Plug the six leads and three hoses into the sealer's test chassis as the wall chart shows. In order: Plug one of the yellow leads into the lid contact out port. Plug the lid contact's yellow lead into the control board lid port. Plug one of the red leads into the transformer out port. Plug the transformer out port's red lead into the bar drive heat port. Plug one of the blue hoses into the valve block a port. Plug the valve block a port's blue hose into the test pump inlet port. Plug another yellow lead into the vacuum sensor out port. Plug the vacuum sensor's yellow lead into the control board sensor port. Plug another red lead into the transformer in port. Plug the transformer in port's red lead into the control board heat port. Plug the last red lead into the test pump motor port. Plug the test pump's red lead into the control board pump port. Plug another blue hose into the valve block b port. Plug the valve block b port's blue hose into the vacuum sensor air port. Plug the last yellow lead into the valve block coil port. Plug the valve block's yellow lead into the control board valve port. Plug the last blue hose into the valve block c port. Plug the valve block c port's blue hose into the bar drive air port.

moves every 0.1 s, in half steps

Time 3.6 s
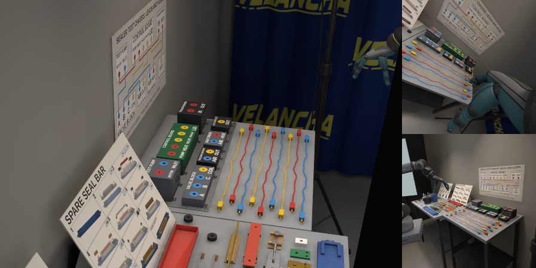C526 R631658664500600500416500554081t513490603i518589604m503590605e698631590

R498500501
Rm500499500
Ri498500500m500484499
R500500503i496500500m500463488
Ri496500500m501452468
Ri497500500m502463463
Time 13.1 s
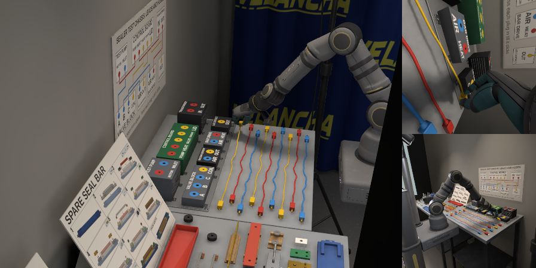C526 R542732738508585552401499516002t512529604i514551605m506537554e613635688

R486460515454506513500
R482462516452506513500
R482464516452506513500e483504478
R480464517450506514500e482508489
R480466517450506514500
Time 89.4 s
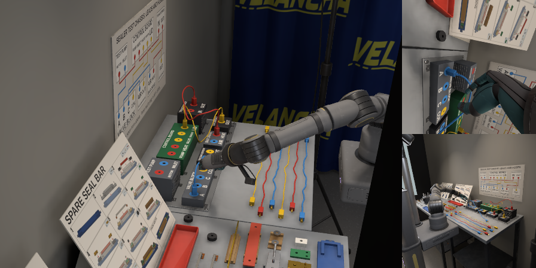C526 R512716627498564576400503495012t512522604i513557606m505536562e611662619

R553510632496528501500
R554514634496528501500
R554514636496528501500
R555514638496528501500
R555514638498528501500
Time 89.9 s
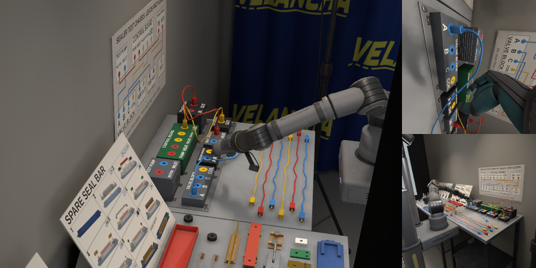C526 R523719651510566574401501512012t512522604i513557606m505536562e616653620

R553514638498528501500
R554514636499526503500
R552514635497526503500
R554514634497526503500
R554514636496528501500
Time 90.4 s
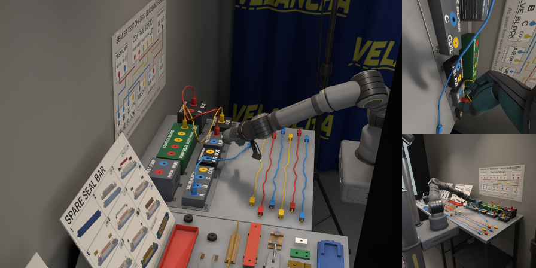C526 R533721676521568570404500529012t512522604i513557606m505536562e616650623

R554516636496528501500
R552518635496528501500
R549526627497528503500
R544534616497528503500
R537542595498526501500
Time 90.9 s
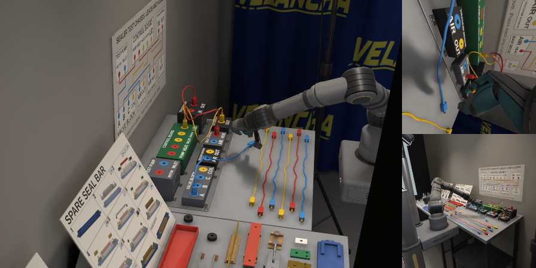C526 R543726701533570564411500546012t512522604i513557606m505536562e610650628

R528544575498522501500
R518540551498516501500
R513530534498512501500
R506518519
R504510511
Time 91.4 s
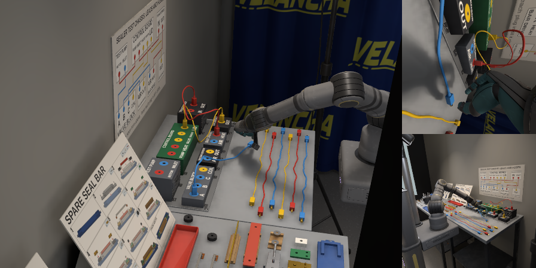C526 R547733711540571559417500556012t512522604i513557606m505536562e604654631

hold
hold
hold
R502506506
R505516509
R509530514501500502500
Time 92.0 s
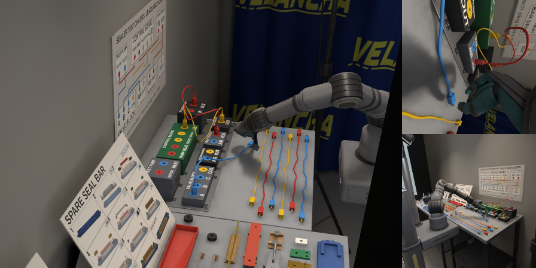C526 R548734712540571558417500556012t512522604i513557606m505536562e603655631

R510540518
R510542518
R509540516t500502500i500496499
R506530513t500505500i500493499
R504522507i500494500
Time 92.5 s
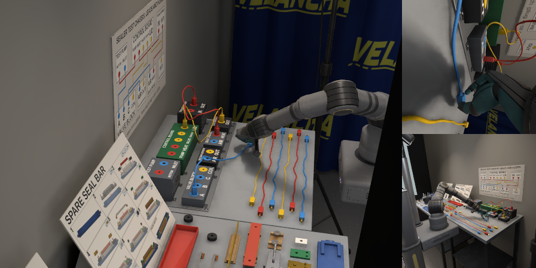C526 R549741714539571559417499556009t512523604i513554605m505536562e600661630

R501512504500500500500t500504500i500496500
Rt500504500i500496500
R501502502t501504499i501495498
Rt502512496i503487495m500500498
Rt503520492i504480491m500500497
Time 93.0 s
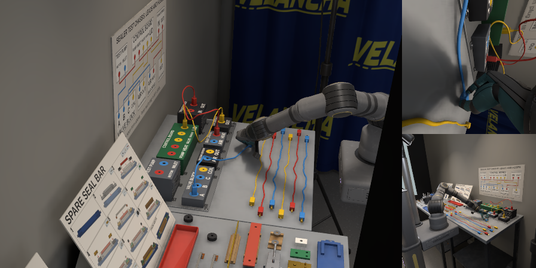C526 R549742715539571559417499556004t512527604i514550605m505536562e600662630

Rt503521492i504480491
Ri504479491m500500497
Ri504479491
Rt502521492m500500497
R501494502
R501486502497502503500
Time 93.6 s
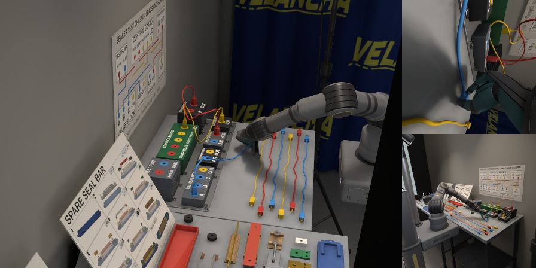C526 R550742715539571559417499556003t512527604i514549605m505537557e600662630

R500468500494502506500t503521491m500500498
R499450496489502510500
R497430484483502514500
R494414468479504519500m500500498
R492412444476506523500
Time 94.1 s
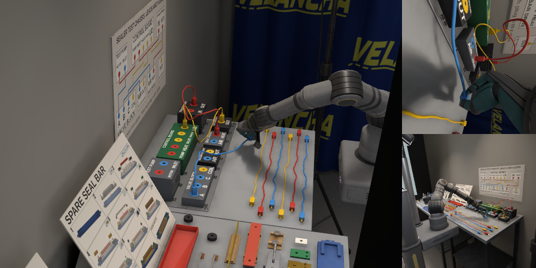C526 R549733712535577553418498557002t512528604i514549605m505537555e604652632

R487416420473506526500
R483434396469506527500m500501499
R480448378467506528500
R477462364467506528500
R475468359467506528500
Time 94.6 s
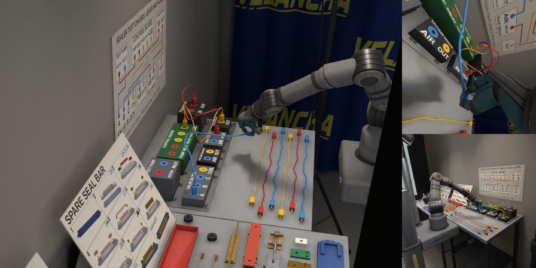C526 R545721693522591535421495561003t512528604i514549605m505538553e618638634

R474472355467508529500
R475472357467508529500
R475472357467506529500
R475474357467506529500
R474474359467506529500
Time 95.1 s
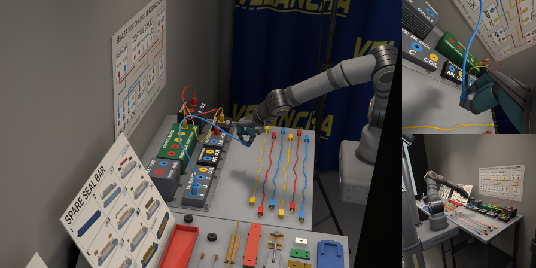C526 R540716665504599515425493566003t512528604i514549605m505538553e628635631

R471474364467506529500
R458474383467506529500
R440476404466506530500
R413476438466506530500
R388476467466506530500
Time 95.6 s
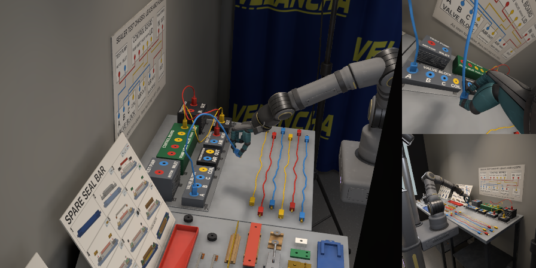C526 R530712642485599494429493570003t512528604i514549605m505538553e630636628

R370474494467506529500
R360474507467506529500
R354474516467504529500
R351476519466506532500
R353478520466506532500t504520492
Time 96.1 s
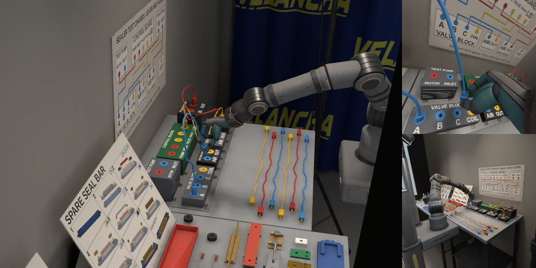C526 R504707641467591475433496574003t512528604i514549605m505538553e614642633

R357482521468506531500
R376496519469506529500
R397512519471504528500
R425530516476504524500
R452542513480504521500
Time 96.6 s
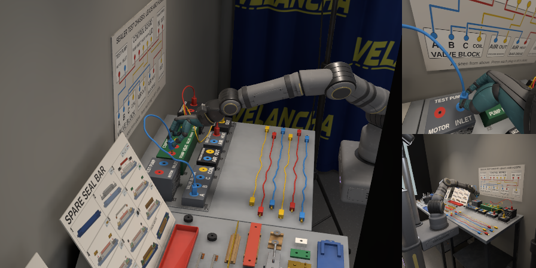C526 R481706643450577460436499577003t513528604i514549605m505538553e599652641

R474542510486502515500
R488534508490502509500
R494522506494500506500
R497512505
R499506503
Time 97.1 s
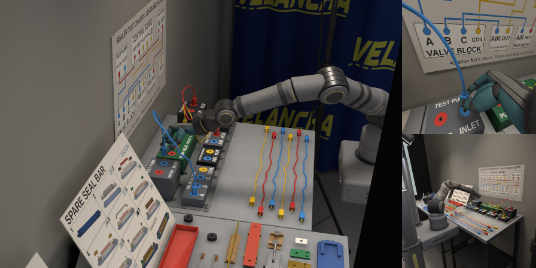C526 R477712644445571456437500578003t513528604i514549605m505538553e595656643

hold
hold
hold
R501504502
R501508502501500502500
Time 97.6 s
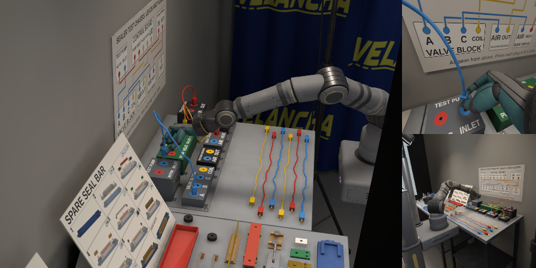C526 R477713644445570456437500578003t513528604i514549605m505538553e595656643

R501512502
R501512502503500501500
R501512502
R501510502
R501510502
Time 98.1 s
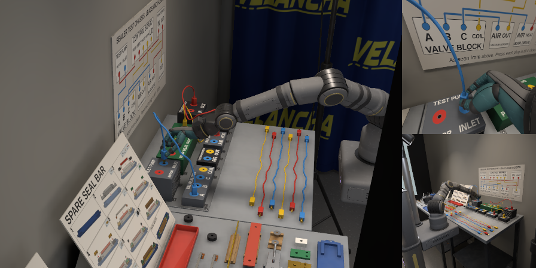C526 R477715644444571457437498578003t513528604i514549605m505538553e595657642

R501510502
R501510502
R501508502
hold
hold
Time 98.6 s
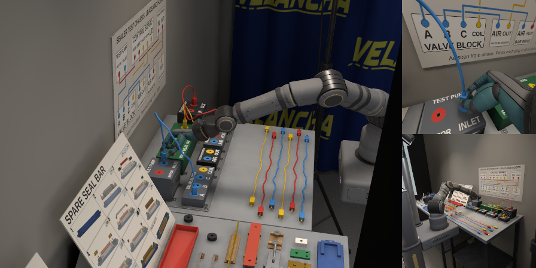C526 R477717644444571457437498578003t513528604i514549605m505538553e595658642

hold
R501502502
hold
hold
hold
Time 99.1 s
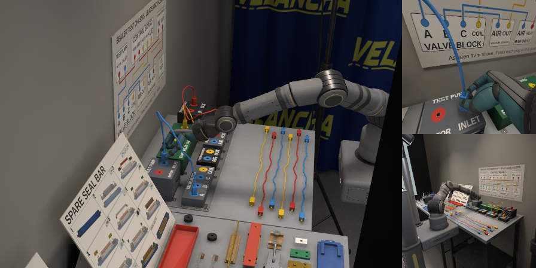C526 R477717644444571457437498578003t513528604i514549605m505538553e595658642

R500508500t504524489i505476487
R502516499t504530485i506470482
R503522497t505531484i507469481
R503526497
R501524497500500500500t504531484
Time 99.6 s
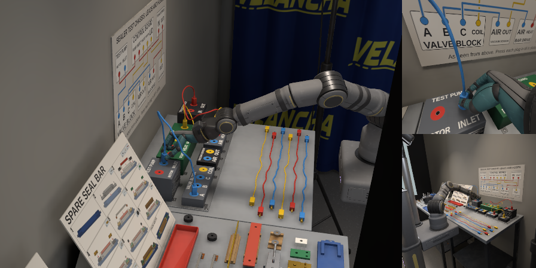C526 R477718644443570457437498578002t514528604i513549605m505538553e594659641

R501524497
R501522496
R502520493t502531484
hold
R503518495
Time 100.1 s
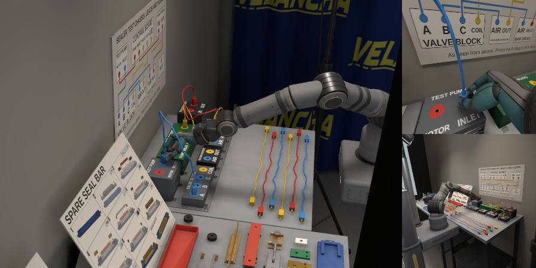C526 R477720644443570457437497578002t516528604i513549605m505538553e594660641

hold
hold
R501512497
hold
Rt501530485
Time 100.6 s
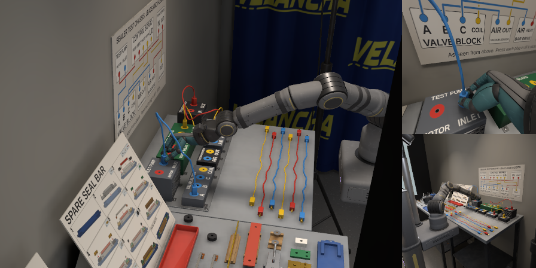C526 R477720644443570457437497578002t516529604i513549605m505538553e594660641

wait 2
R499506498
R500502500t499523490i505475487
R498498501t500508498i502491497
R499498503t500499500i500501500
hold
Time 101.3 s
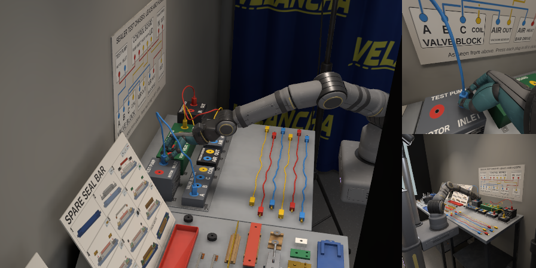C526 R477720644444570457437498578004t515527604i514550605m505538553e594660641

Rt500499500i499502500
Rt500498500
Rt500496500i500504500m500500501
Rt499495500i500504500m500500503
Rt498497500m500500504
R501496502m500499506
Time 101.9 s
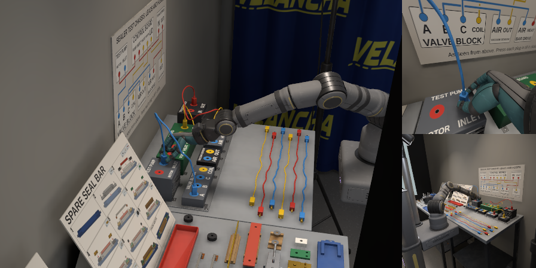C526 R477720644444570457437498578012t515522604i513556605m505538555e594660641

R504492505m500500504
R509486508m500501503
R520474517t499500500m500500502
R531460524m500500502
R547446529500496500500
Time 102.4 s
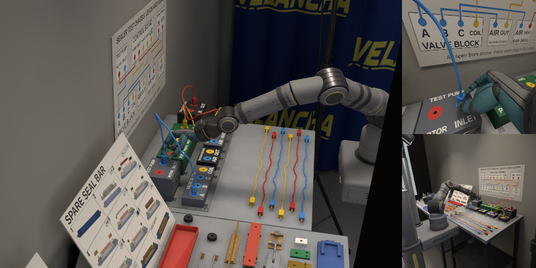C526 R479717646444570457437498578012t513522604i513556605m505537560e596656642

R564436528499492498500m500500502
R579444517499484498500
R594460503499476498500
R607490486499468498500
R616514475499464498500
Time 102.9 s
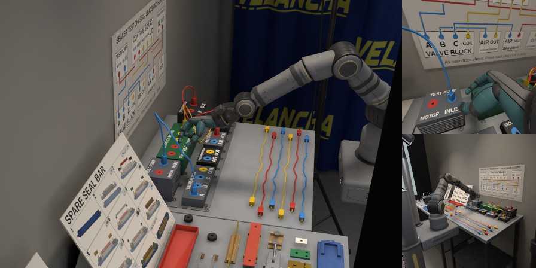C526 R494708648448570451430498572012t513522604i513556605m505537562e606638653

R624532466499460498500
R626542461499458498500
R630546460499458498500
R630548460499458498500e536478552
R628552461497458499500e529484537
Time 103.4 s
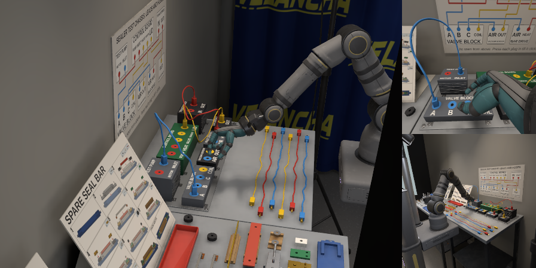C526 R518715642462571440415499552012t513522604i513556605m505537562e614630667

R624556462497458499500
R617562464497460499500
R605568468497464497500
R586570474499468496500
R567566480499474496500
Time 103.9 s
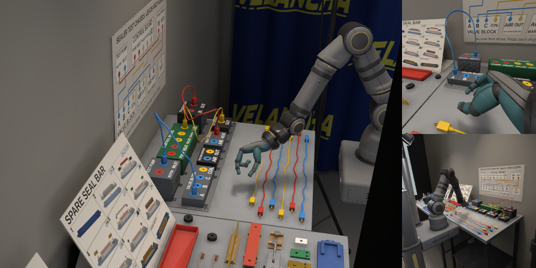C526 R539727635478571433405499530012t513522604i513556605m505537562e615630671

R546552487499480498500
R529536493
R516522497500492500500
R508512499
hold
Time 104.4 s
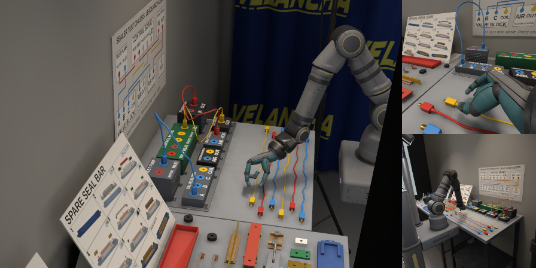C526 R546734633485571431402500521012t513522604i513556605m505537562e611633673

hold
hold
hold
R498504492
R494510483
R492520469498498501500
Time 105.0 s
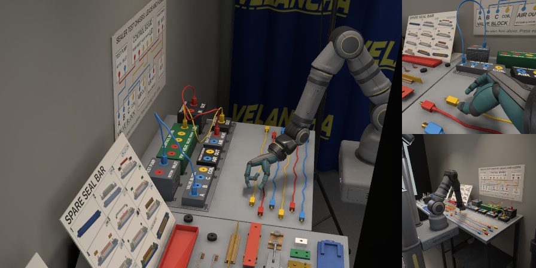C526 R546735631486571431402500521012t513522604i513556605m505537562e610633673

R490528457
R491534459
R494534468
R496528482
R498520492t500502500i500497500
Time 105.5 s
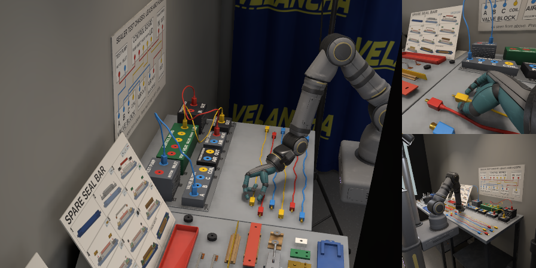C526 R544741625486570430402500520012t513522604i513556605m505537562e604638670

R497512499t500504500i500495500
R498506501
R500504500t500504500i500495500
Rt500503500i500495500
Rt500503500i501495500
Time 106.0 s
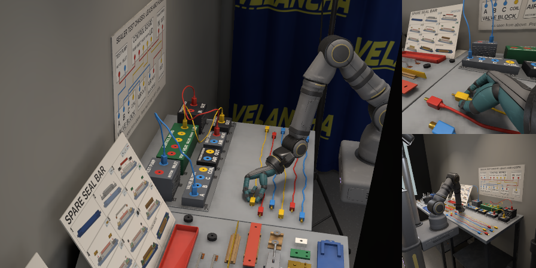C526 R544742625486570430402500520006t513526604i513551606m505537562e602639670

Rt500503499i501495498
Rt501512496i502487495m500499498
Rt502520492i504480490m500500497
Rt501519493i503483492
Rt500510497i502490496m500500497
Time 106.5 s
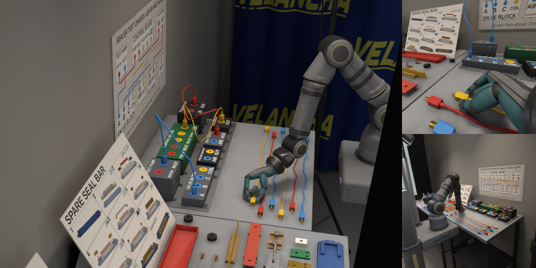C526 R544743624486570430402500520003t513527604i513549605m505537560e602639670

R499494503502500499500t500509497i501492497m500500497
R499486503504498499500
R498470501510498499500m500500497
R496456501515496500500
R492444502523496501500
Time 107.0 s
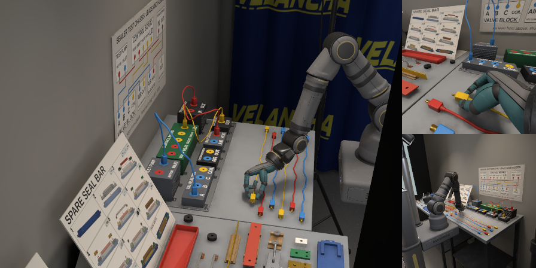C526 R544739625487574434402499518004t513527604i513549605m505537556e605637669

R485438505530494501500t501509498m500500498
R477438507538494500500
R470442510544492499500
R466446513548492499500m500501498
R464448512550492499500
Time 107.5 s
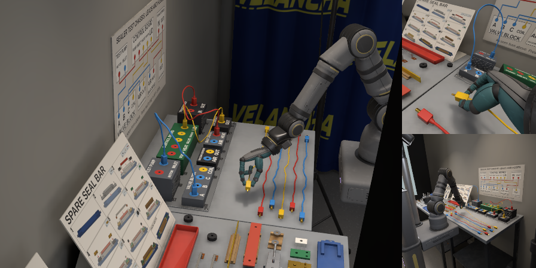C526 R539729627490589455401495513004t513527604i513549605m505538553e616629664

R464448512550492499500
R464448512550490499500t501511496i502489496
R462448512550490499500t501514495i502487495
R462450512550490499500t502516494i503485494
R461452517551492500500t502518494i503483493
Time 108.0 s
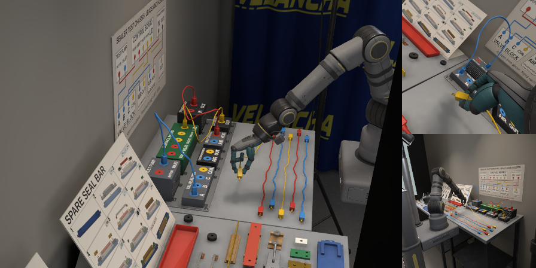C526 R533720630493599485400494505004t513527604i514549605m505538553e622628653

R462454525552492500500t502519493i504481492
R461462548552492500500t502520492i503479491
R462472571551492500500
R462486598551492500500i504480491
R465496619549492501500
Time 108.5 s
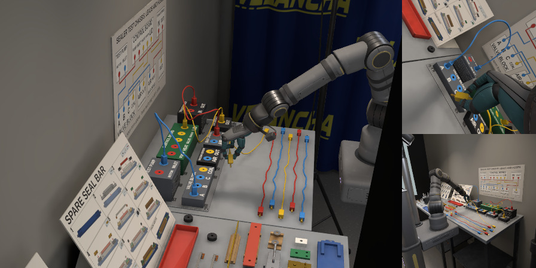C526 R526714642493598517400493497003t513528604i514549605m505538552e623630644

R465502631546492500500
R466504637546492500500
R467506639546492500500
R469506638546492500500
R470510634544492500500
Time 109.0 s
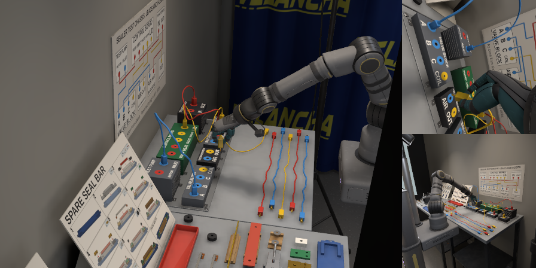C526 R519715668492589545401496490003t513528604i513549605m505538552e617633644

R471514625544492499500
R472528603540494500500
R475536579535494499500
R479546551530494501500
R484548528523496501500
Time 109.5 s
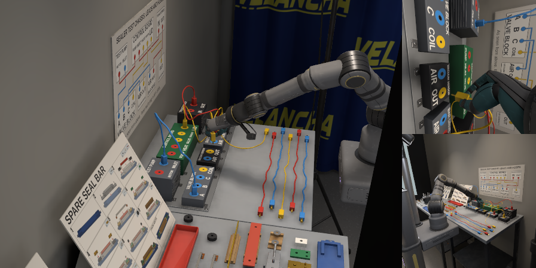C526 R514721686490576565401499486003t513528604i513549605m505538552e609642639

R489542512517498501500t503518493i503482492
R493530504511498501500t502511496i502488495
R496518501t502508498i499491497
R499510503t504507498i495491496
Ri499491497
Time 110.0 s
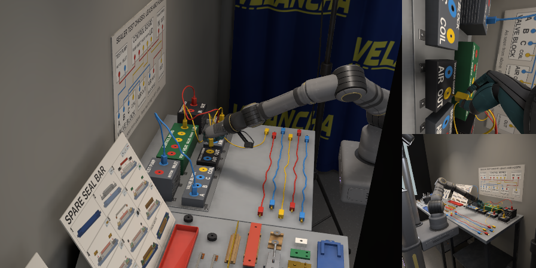C526 R513725687489571569401500485005t514526604i513549605m505538552e605650633

Rt503509497i501492497
hold
hold
R499506503504500501500
R499510503507500502500
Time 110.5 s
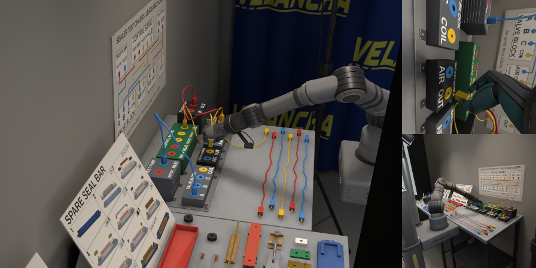C526 R513726687489571570401500485004t515527604i513550605m505538552e605651632

R499512503t499508498i501491497
R499510503504500501500
R499510503
R501510502
R501510502
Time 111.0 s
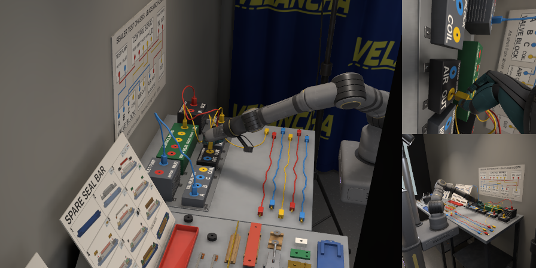C526 R513728687489569572401500485005t514527604i513550605m505538552e605655629

R501510502
hold
hold
Rt502511497i502489496
Rt502513496i502487495
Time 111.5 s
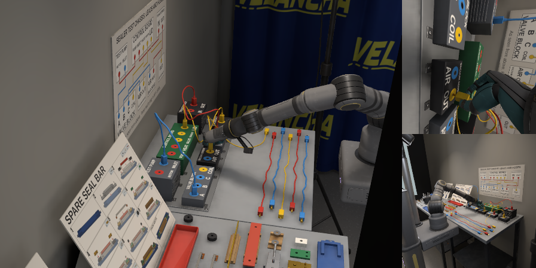C526 R513729687489569572401500484004t513527604i513550605m505538552e604656629

Rt503515495i503484494
Rt503517494i503483493
Rt504523490i504477489
R503508501t505530484i506471483
R503516503t505531484i506470482
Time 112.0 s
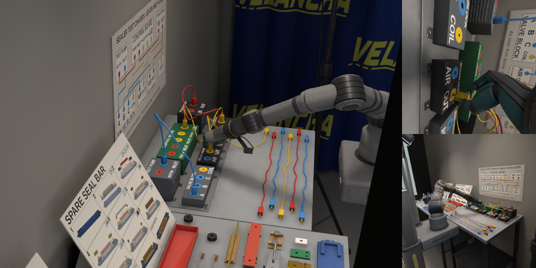C526 R513729687489569572401500484002t513529603i514549605m505538552e604656629

R506522504t505531484i506468481
R506526504
R504524505
R504524505i507468481
R504522507
